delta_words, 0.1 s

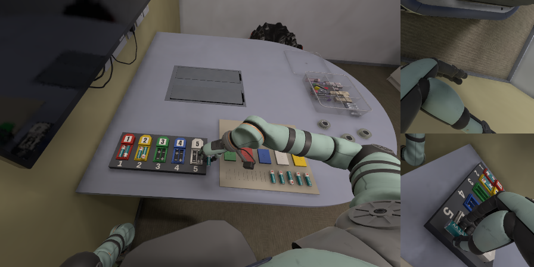R 54 515 252, -4 100 4, -100 -4 6, 9, tips 12 28 105, 17 49 106, 3 49 106. L -303 858 -136, -35 5 -94, -20 -98 2, 81, tips 13 10 103, 18 -89 104, 3 -90 105. Base. Head -17 46. Camera 1326, 4 81 58, 100 -5 0

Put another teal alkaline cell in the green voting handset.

R left 44 away 8 tipaway 1 close 9t501517495i500489496m500493497 L right 0 tipaway 0 B500500500
